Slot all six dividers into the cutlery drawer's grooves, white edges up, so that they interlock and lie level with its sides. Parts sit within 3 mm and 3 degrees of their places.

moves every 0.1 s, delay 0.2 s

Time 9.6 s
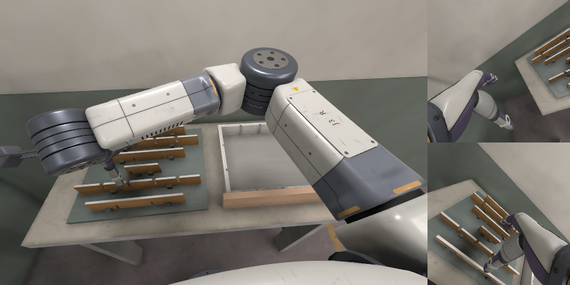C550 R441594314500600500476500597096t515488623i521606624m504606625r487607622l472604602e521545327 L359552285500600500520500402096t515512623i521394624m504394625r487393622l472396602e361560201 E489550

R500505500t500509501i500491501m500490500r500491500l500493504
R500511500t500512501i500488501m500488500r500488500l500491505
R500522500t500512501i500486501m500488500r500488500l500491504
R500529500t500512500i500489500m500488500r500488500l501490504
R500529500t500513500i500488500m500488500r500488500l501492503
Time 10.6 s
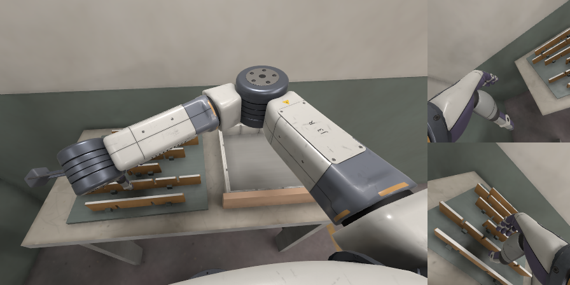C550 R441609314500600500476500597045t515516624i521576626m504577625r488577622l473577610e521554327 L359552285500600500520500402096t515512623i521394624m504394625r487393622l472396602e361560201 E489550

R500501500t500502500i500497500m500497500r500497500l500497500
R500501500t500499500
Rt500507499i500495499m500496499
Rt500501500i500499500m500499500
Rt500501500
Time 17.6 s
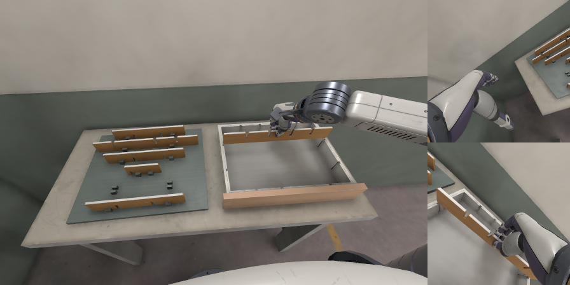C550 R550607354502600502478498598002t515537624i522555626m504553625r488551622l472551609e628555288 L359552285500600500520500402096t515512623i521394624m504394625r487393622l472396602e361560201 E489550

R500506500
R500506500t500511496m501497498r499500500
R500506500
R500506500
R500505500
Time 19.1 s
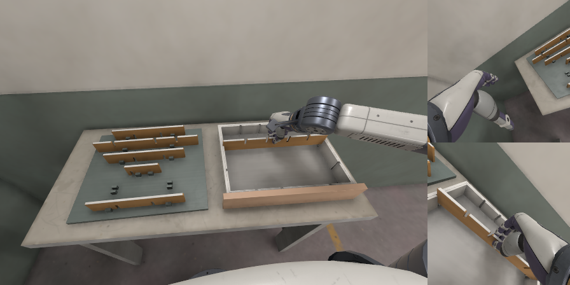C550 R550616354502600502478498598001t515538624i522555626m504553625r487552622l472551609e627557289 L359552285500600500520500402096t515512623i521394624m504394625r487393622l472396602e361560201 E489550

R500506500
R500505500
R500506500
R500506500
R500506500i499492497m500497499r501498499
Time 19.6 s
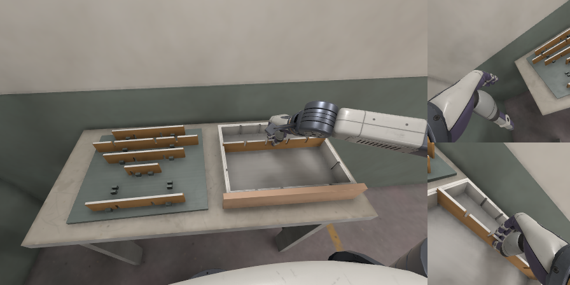C550 R550619354502600502478498598001t515538624i522555626m504553625r487552622l472551609e627558289 L359552285500600500520500402096t515512623i521394624m504394625r487393622l472396602e361560201 E489550

R500505500
R500504500
hold
hold
hold
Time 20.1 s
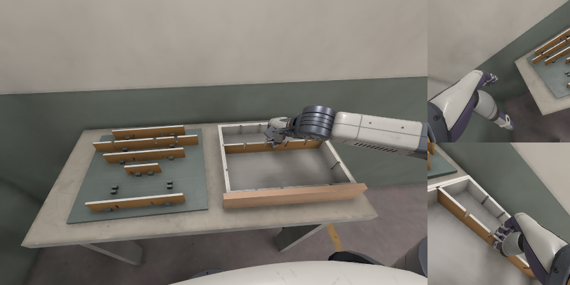C550 R550621354502600502478498598001t515538624i521555626m504553625r488551621l472551609e627559289 L359552285500600500520500402096t515512623i521394624m504394625r487393622l472396602e361560201 E489550

R500502500t500505498i499496498m500499499r500499500
Rt500499500i500499500m500499500r500499500
Rt500498500i500502500m500502500r500502500l500502500
R500499500t500496500i500505500m500505500r500505500l500505500
R500493500t500490500i500512500m500509499r500515500l500514500
R500484500t500487500i500515500m500514500l500518500
R499471500t500491500i500511500m500512500r500509500
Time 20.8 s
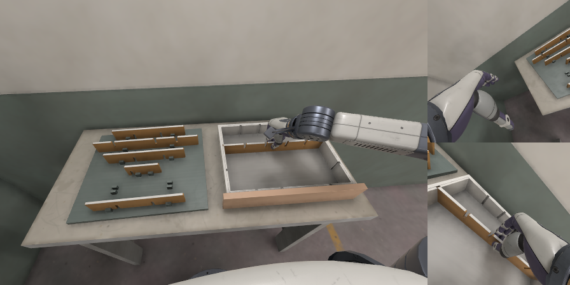C550 R550621354502600502478498598011t515532624i521560625m504558625r488556621l472556609e627559289 L359552285500600500520500402096t515512623i521394624m504394625r487393622l472396602e361560201 E489550

R495460500i500505500m500508501r500508500l500509500
R478459501r500505500e491488518
R457465501e478493537
R439479501e463496553
R432493501499500500500e453504556
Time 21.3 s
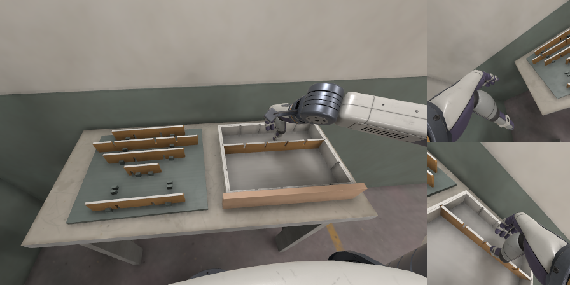C550 R542604355502600503478498598032t515523624i521570626m504570625r488570622l472572609e623555296 L359552285500600500520500402096t515512623i521394624m504394625r487393622l472396602e361560202 E489550

R429499502e446503555
R428500501499499501500
R429501500
R428500500
R428500501e431500531
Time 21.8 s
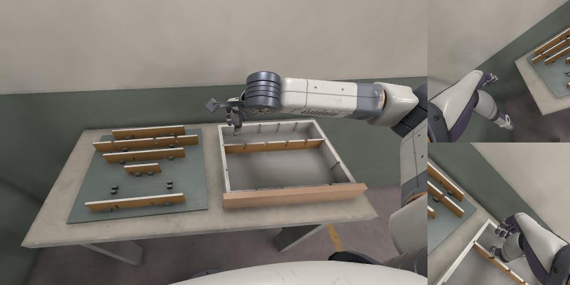C550 R507602355501600501477499597032t515523624i521570626m504570626r488570622l472572609e595556321 L359552285500600500520500402096t515512623i521394624m504394625r487393622l472396602e361560201 E489550

R428500501500499501500e431497524
R429499500
R429500500
R430500500
R430501501500499501500e433498500
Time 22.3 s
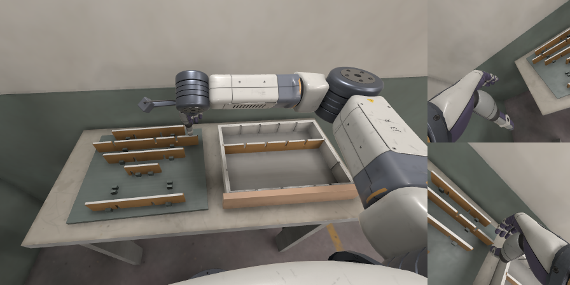C550 R467602355501600501476500597032t515523624i521570626m504570626r488570622l472572609e560557333 L359552285500600500520500402096t515512623i521394624m504394625r487393622l472396602e361560201 E489550

R432502501
R437505501
R453510500500500501500
R470516500
R485516501
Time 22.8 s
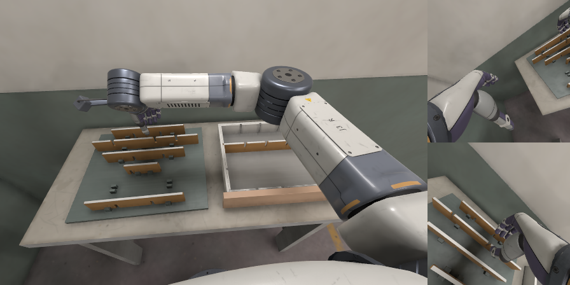C550 R439603355501600500476500597032t515523624i521570626m504570626r488570622l472572609e530556330 L359551285500600500520500402096t515512623i521394624m504394625r487393622l472396602e361559202 E489550

R495511501
R499506501
R500504500
hold
hold
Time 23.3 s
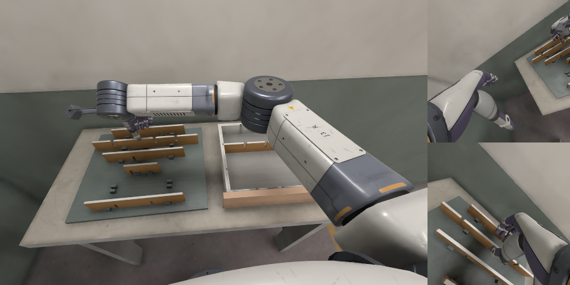C550 R435608355500600500476500597032t515523624i521570626m504570626r488570622l472572609e525559328 L359551285500600500520500402096t515512623i521394624m504394625r487393622l472396602e361559202 E489550

hold
R500507500t500505500i500494500m500495500r500495500l500495500
R500515500
R500522499i500494500m500494500r500495500l500495500
R500523500t500504500i500494500m500494500r500495500l500494500
R500520500t500503500i500494500m500494500r500495500l500494500
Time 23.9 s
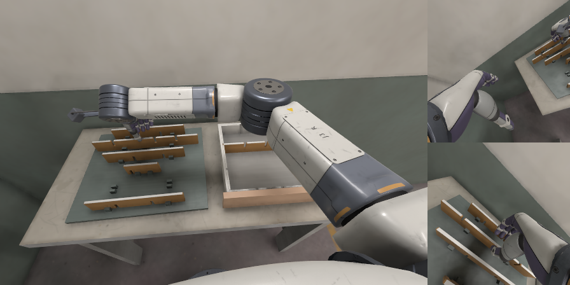C550 R435612355500600500476500597023t515527624i521565626m504565626r488566622l472568609e525562328 L359551285500600500520500402096t515512623i521394624m504394625r487393622l472396602e361559202 E489550

R500513500t500503501i500494500m500494500r500495500l500494500
R500507500t500504500i500493499m500494499r500495500l500494500
R500503500t499504500i500493500m500494500r500495500l500494500
Rt499506500i500499500m500495500r500495500l500494500
Rm500495500r500495500l500495500
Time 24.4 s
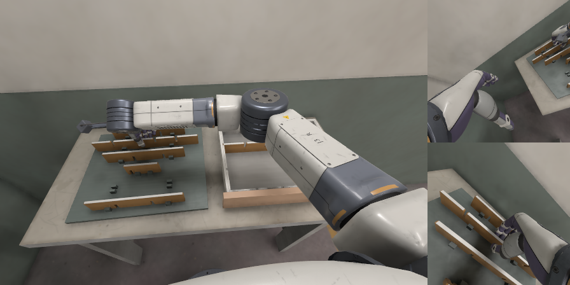C550 R435619355500600500476500597009t515533624i521557626m504556625r488558622l472558610e525566327 L359551285500600500520500402096t515512623i521394624m504394625r487393622l472396602e361559202 E489550

Rt500505500i500501499m500500499r500495500
Rt500506499m500500499r500496500
Rt500503499i500497499m500497499r500495500l501497500
Rt501506498i500494499m500495499r500499499
Rt501510497i499491498m500493498r500497499
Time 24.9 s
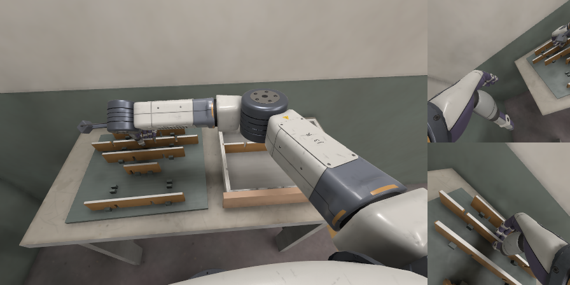C550 R435619355500600500476500597004t515538625i521558626m504555626r487552622l472553610e525566327 L359551285500600500520500402096t515512623i521394624m504394625r487393622l472396602e361559202 E489550

Rt501512496r501497499
Rr500498499
R500497499r501498499
R500490499
R500478499
R500463500e500478503
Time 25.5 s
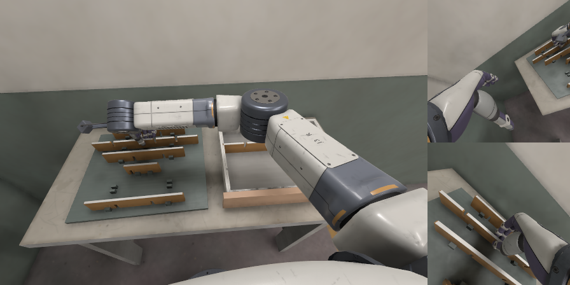C550 R435619355500600500476500597002t515538625i521556626m504554626r488551622l473551610e525565327 L359551285500600500520500402096t515512623i521394624m504394625r487393622l472396602e361559202 E489550

R507456496500495500500e509475506
R518454491500487500500e528475511
R530466485500479500500
R539482482499472500500
R543494481499469499500
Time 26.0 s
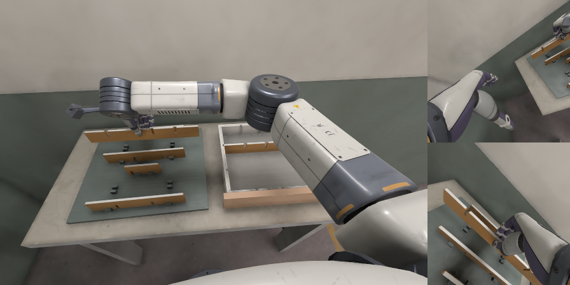C550 R440600352500600500465499594001t515538624i521556626m504553626r488550621l473551610e535555331 L359551285500600500520500402096t515512623i521394624m504394625r487393622l472396602e361559203 E489550

R545501480499467499500
R545501480500467500500e564503497
R545500481500467500500
R545500482499467500500
R545502483499467500500
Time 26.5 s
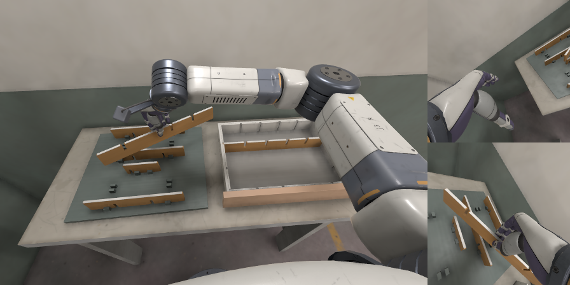C550 R463599342500600501419500558001t515538624i521556626m504553626r488550621l473551610e566558332 L359552285500600500520500402096t515512623i521394624m504394625r487393622l472396602e361560201 E489550

R544501485499467500500
R544500486499467500500
R544500487499467500500
R543501488499468500500
R544501489499467500500t500511496i500493497m501496498r499500500
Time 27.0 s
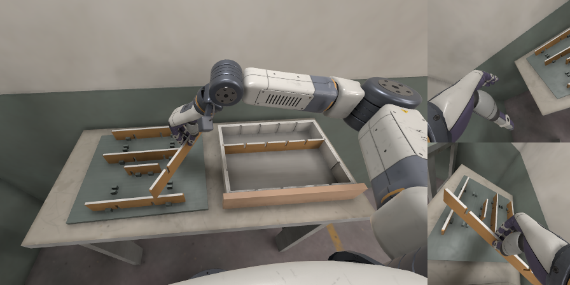C550 R483599335500600500401500511001t515538624i521556626m504553626r488550621l473551610e590560324 L359552285500600500520500402096t515512623i521394624m504394625r487393622l472396602e361560201 E489550

R543501490499467500500
R543500491499468500500
R544500492499467500500
R543500493500467500500
R543501494500467499500
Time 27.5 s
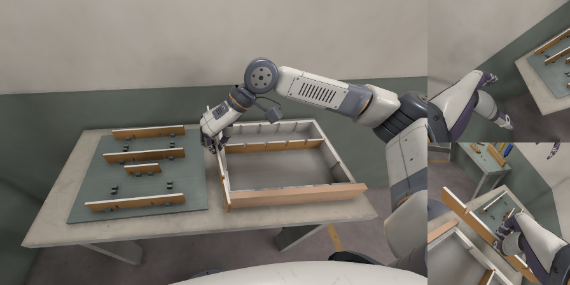C550 R507599329499600500412500452001t515538624i521556626m504553626r487551622l473551610e602563317 L359552285500600500520500402096t515512623i521394624m504394625r487393622l472396602e361560201 E489550

R543501495500468499500
R543501497499468499500
R543500497499467499500e507496496
R543500498499467499500r501498499
R544500499499467499500
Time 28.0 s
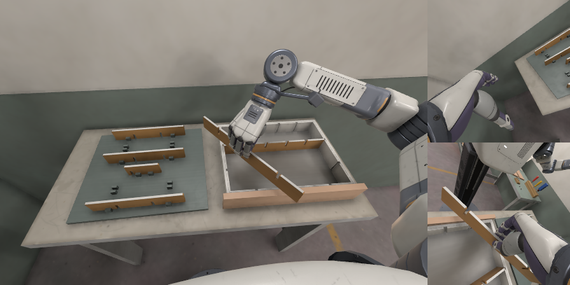C550 R528599327499600500451500413001t515538624i521555626m504553626r487551622l473551610e607563313 L359552285500600500520500402096t515512623i521394624m504394625r487393622l472396602e361560202 E489550

R543500501500467499500e508492494
R542501502500468499500e510484493
R540501502500469499500e510479493
R536504502499473499500e509482493
R528509502499479499500e507487494
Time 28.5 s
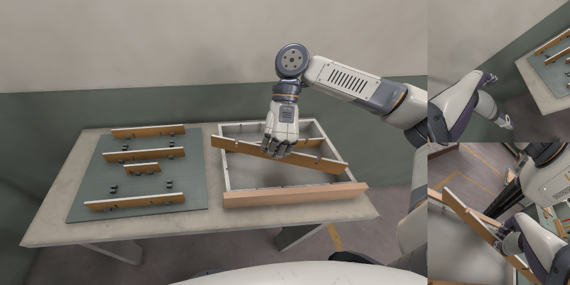C550 R549598327499600500504500400001t515538624i521556626m504553626r488550621l473551610e611556310 L359551285500600500520500402096t515512623i521394624m504394625r487393622l472396602e361559202 E489550

R518512502500486499500e505490496
R509511501500493499500e502493499
R503507501e500496500
R500504501e500497501
R500502500e500495500 Le500499500
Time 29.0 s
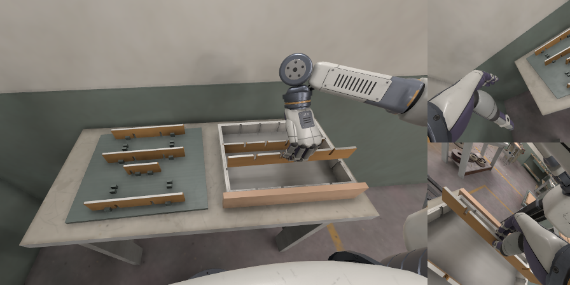C550 R557603328500600499526500404001t515538624i521556626m504553626r488550621l473551610e613552308 L359551285500600500520500402096t515512623i521394624m504394625r487393622l472396602e361559202 E489550

Re501494499
R500500500
hold
hold
R500502501500500501500
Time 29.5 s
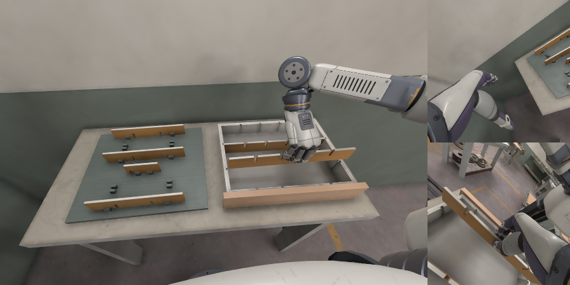C550 R557603328500600500526500403001t515538624i521556626m504553626r488550621l473551610e613550308 L359551285500600500520500402096t515512623i521394624m504394625r487393622l472396602e361559202 E489550

R500504502500500502500
R500505502500500503500t499511496r500499500
R499505503
R499504502500500502500
R500503501
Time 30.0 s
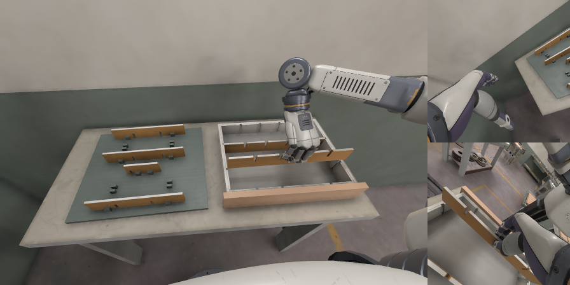C550 R557605329497600499526500403001t515538624i521556626m504553626r488550622l473551610e614551308 L359551285500600500520500402096t515512623i521394624m504394625r487393622l472396602e361559202 E489550

hold
R500500500
hold
hold
hold
R500500500499500501500
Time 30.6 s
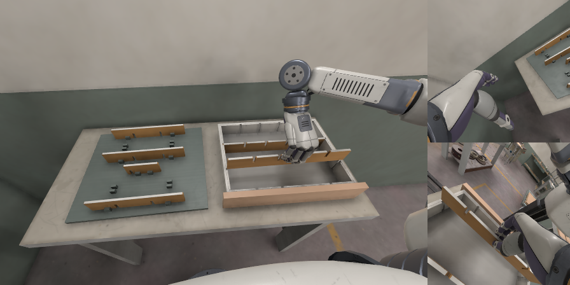C550 R557606329496600499526500403002t515538624i521555626m504553626r487550622l473551610e614551308 L359551285500600500520500402096t515512623i521394624m504394625r487393622l472396602e361559202 E489550

hold
hold
R500500501500500501500
hold
hold
hold
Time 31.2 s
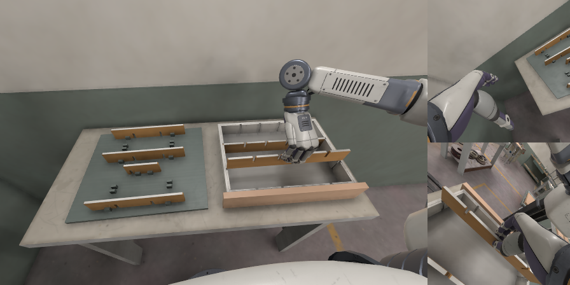C550 R557606329495600499526500403002t515538624i521555626m504553626r487550622l473551610e614551307 L359551285500600500520500402096t515512623i521394624m504394625r487393622l472396602e361559202 E489550

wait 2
R500501499
R500503499
R500505500499501500500
R500506500
R500506500
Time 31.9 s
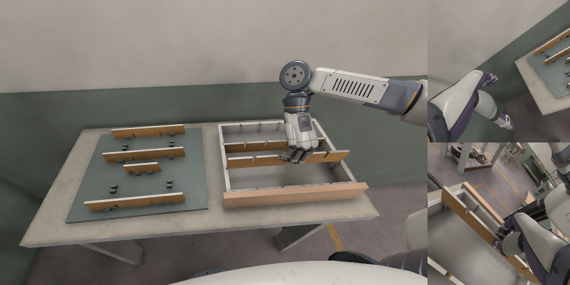C550 R557607329494600498525499403002t515538624i521555626m504553626r487550622l473551610e614552307 L359551285500600500520500402096t515512623i521394624m504394625r487393622l472396602e361559202 E489550

R500506500i500494498r500498499
R500506500
R500506500
R501506500
R501505500
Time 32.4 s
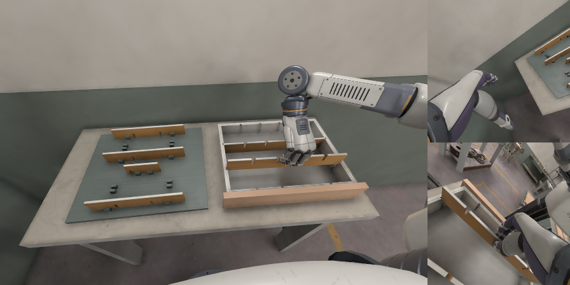C550 R557610329494600498525499403002t515538624i522556626m504553626r487550622l473551610e614553308 L359551285500600500520500402096t515512623i521394624m504394625r487393622l472396602e361559202 E489550

R500505500
R500506500
R500506500
R500506500
R500505500
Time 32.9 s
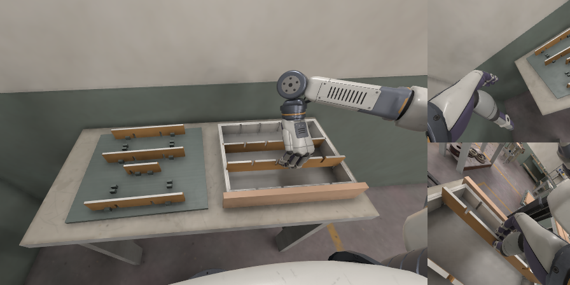C550 R557614329494600498525499403002t515538624i522556626m504553626r487550622l473551610e614554308 L359551285500600500520500402096t515512623i521394624m504394625r487393622l472396602e361559202 E489550

R500506500e498498502
R500506500
R500505500
R500505500
R500506500
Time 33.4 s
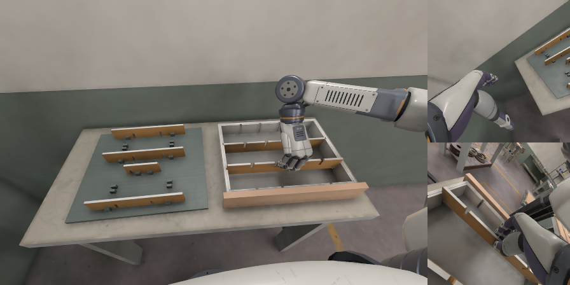C550 R557616329495600498525499403002t515538624i522556626m504553626r487550622l473551610e613554308 L359551285500600500520500402096t515512623i521394624m504394625r487393622l472396602e361559202 E489550

R500506500
R500505500
R500505500
R500506500
R500505500
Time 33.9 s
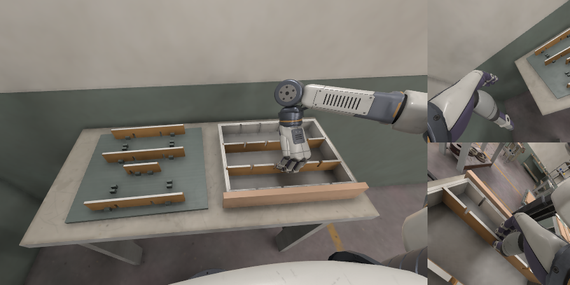C550 R557619329494600498525499403002t515538624i522556626m504553626r487550622l473551610e613555308 L359551285500600500520500402096t515512623i521394624m504394625r487393622l472396602e361559202 E489550

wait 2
R500502500t499508498i499495498m500496498
Rt500503499i500498499m500499499r500499500
R500501500t500499500i500501500m500501500r500501500l500501500
R500499500t500497500i500504500m500504500r500504500l500504500
R500493500t500495500i500506500m500506500l500505500
R500485500t500485499i500515499m500513499r500518500l500516500
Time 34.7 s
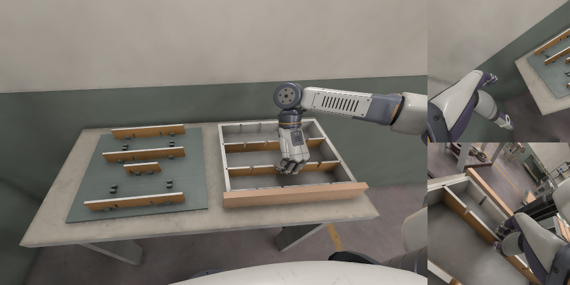C550 R557621329494600498525499403005t515536625i522557626m504554626r487551622l473552610e613556308 L359551285500600500520500402096t515512623i521394624m504394625r487393622l472396602e361559202 E489550

R499471500t500489500i500512500m500514500l500515500
R497461500500502500500i500508500
R486459500500510499500r500506500l500508499
R474465500499520499500e493486506
R464479500498527499500
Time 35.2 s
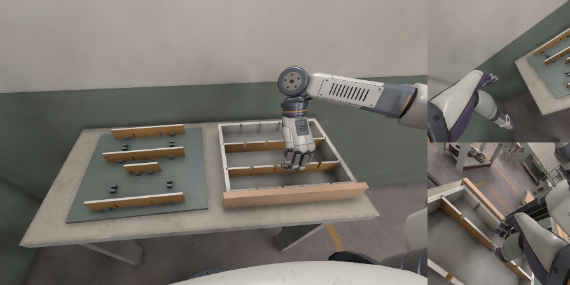C550 R555606329494600498520500402032t515523624i522570625m504570626r487569622l473569609e613552308 L359551285500600500520500402096t515512623i521394624m504394625r487393622l472396602e361559202 E489550

R460492500498531499500
R458500499498532499500
R458501500499532499500
R458501499499532500500e494499505
R458500499499532500500e497498503
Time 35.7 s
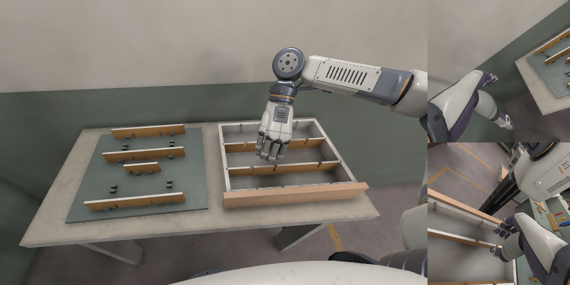C550 R533601329497600498464497407032t515523624i522570625m504570626r487571622l473572609e609550312 L359551285500600500520500402096t515512623i521394624m504394625r487393622l472396602e361559202 E489550

R458500499499532500500e495498504
R458501500500532500500e495498504
R459501500500532500500
R458500500500533500500
R458501499499533500500
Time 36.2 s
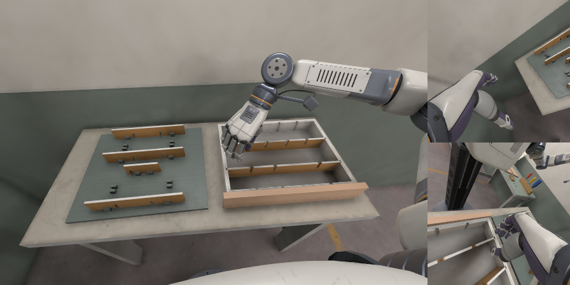C550 R513601329497600498420497440032t515523624i522570625m504570626r487571622l473572609e606549315 L359551285500600500520500402096t515512623i521394624m504394625r487393622l472396602e361559202 E489550

R458501499499532499500e485488510
R458501499500532499500e483481511
R458500500501532500500
R458500499501532500500
R459500499500531500500
